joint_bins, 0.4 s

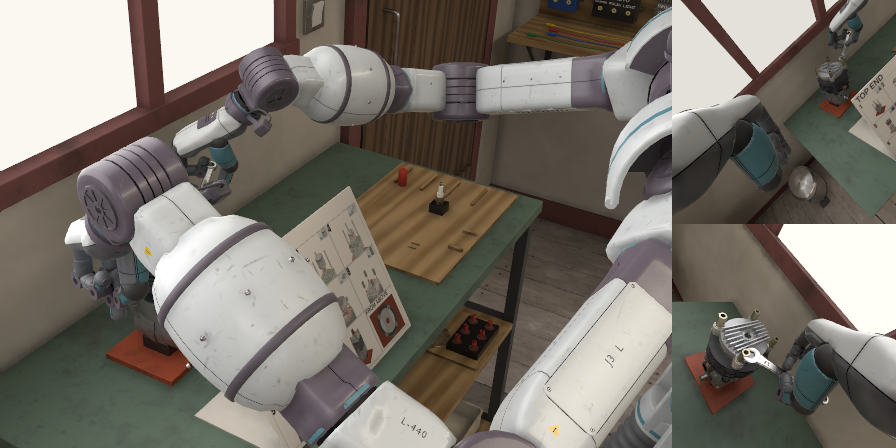R joints 78 28 -61 92 41 -77 35, 818 -36 271, 6 -7 -100, 95 30 3, 0, tips 24 45 133, 27 71 135, 9 54 87. L joints 57 64 -19 98 80 -83 -11, 679 474 400, 0 0 -100, -87 50 0, 0, tips 29 -55 100, 26 -61 154, 8 -55 93. Torso joints 540. Base. Camera 178 1207 1038, 25 -82 -51, -95 -31 3

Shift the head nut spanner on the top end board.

129 128 128 124 132 133 119 0 128 128 128 128 128 128 128 128 128 128 128 128 128 128 128 128 0 128 128 128 128 128 128 128 128 128 128 128 128 128
